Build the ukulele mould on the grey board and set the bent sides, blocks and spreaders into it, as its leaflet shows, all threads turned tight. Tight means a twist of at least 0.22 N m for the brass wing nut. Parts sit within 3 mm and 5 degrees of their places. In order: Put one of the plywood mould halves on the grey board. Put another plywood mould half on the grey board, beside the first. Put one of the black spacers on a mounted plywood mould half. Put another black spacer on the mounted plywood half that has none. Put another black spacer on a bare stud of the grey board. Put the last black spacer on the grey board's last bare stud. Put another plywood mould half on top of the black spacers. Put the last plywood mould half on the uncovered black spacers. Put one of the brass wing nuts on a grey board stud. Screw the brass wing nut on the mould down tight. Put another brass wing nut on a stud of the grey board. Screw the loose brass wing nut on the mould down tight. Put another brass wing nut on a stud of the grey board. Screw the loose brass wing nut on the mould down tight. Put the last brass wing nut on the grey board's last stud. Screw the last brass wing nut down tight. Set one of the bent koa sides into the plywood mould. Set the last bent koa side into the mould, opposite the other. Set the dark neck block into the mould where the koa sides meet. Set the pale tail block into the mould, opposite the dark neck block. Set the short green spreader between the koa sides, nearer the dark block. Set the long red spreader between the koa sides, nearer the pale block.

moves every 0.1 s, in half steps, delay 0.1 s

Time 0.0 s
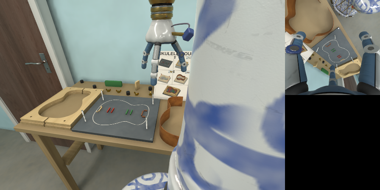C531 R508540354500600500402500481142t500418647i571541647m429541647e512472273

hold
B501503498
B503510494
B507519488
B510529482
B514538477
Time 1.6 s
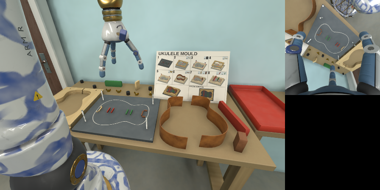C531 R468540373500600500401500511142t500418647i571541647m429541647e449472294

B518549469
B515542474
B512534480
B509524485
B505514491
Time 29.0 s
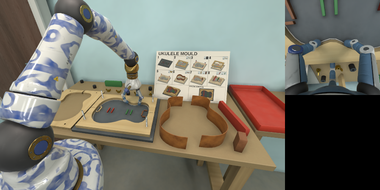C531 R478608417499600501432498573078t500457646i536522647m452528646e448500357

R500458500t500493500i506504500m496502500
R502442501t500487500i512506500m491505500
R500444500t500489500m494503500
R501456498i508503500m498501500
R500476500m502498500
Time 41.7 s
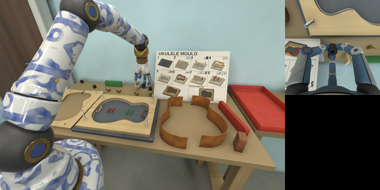C531 R496589425502599514425492566019t500481646i516509646m487507646e454498354

R556500424
R535508454497500500500
R517510478
R505506494497500500500
R501502498
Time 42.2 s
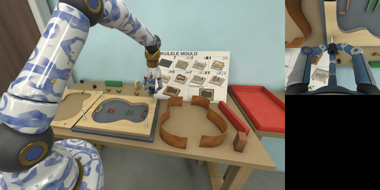C531 R506590411501599513425493566019t500481646i516509646m487507646e459494346

hold
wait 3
R498502499
R498504499498500499500
R498506499
R500508500
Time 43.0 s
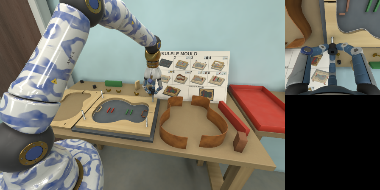C531 R506590411501599512425493566019t500481646i516509646m487507646e459494346

R501508498
R500506500
R500508500i484490491m514494493
R500510500
R500510500
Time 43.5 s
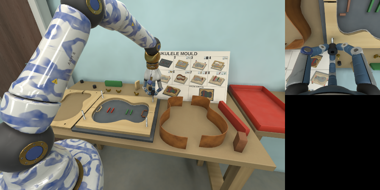C531 R506592411502599511425494566019t500481646i516509646m487507646e459495347

R500510500
R500510500
R500510500
R500510500
R500510500
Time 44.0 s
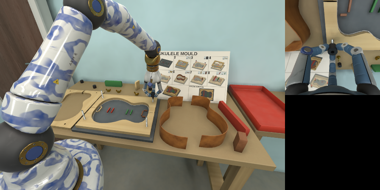C531 R506595411502599511425494566019t500481646i516509646m487508646e460496348

R500512500
R500512500
R501512498
R501510498
R498510499
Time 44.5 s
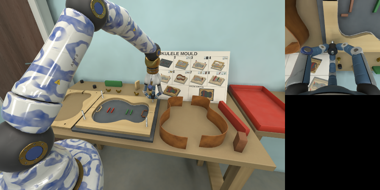C531 R506599411502599511425494566019t500481646i516509646m487508646e461497349

R498512499
R500512500
R500510500
R500510500
R500510500
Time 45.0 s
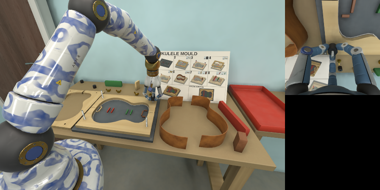C531 R506601411502599511425494566019t500481646i516509646m487508646e461498349

R500512500
R500510500
R500510500
R500506500
R500504500
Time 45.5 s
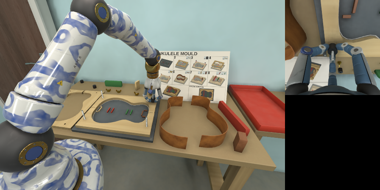C531 R506605411502599511425494566019t500481646i516509646m487508646e462499350

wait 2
Rt501509496i487493493m510495495
Rt500503499i495497498m504498499
R500500500t500499500i501500500m499500500
R500498500t500499500i501500500m499501500
R500490500t500498500i501501500m499501500
R500478500t500498500i502501500m498501500
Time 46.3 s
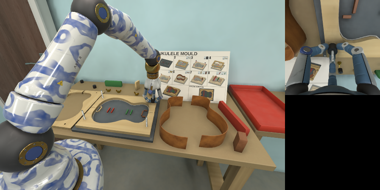C531 R506604411502599511425494566023t500480646i518510646m485508646e462499350

R500456500t500494500i505503500m494504500
R500438500t500493500i507504500m491505500
R500440500i505503500m492505500
R500454500499500502500e488488493
R500476500
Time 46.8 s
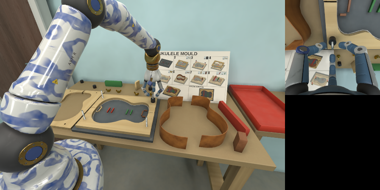C531 R506592411502599512425494566039t500472646i524514646m477513646e460495347

R500492500
hold
hold
R500490500
R500480500
R500474500
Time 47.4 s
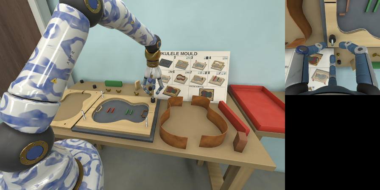C531 R506589411501599511425494566040t500472646i525514646m476514646e459494346

R500476500
R500486500
hold
hold
hold
B505492500
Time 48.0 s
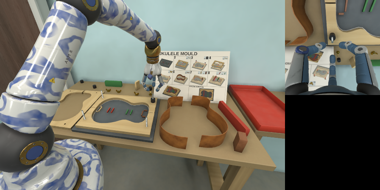C531 R506585411501599511425494566040t500472646i525514646m476514646e458493345

B512478500
R506502502 B518465500
B521459499
B520460499
B516469500
